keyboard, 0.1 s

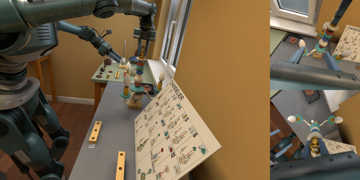R 58 148 794, 0 100 0, 97 0 -25, 25. L -71 207 846, 83 56 2, 2 1 -100, 69. Base. Camera 483, 5 42 91, 99 -12 0

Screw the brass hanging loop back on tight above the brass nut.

R> x25
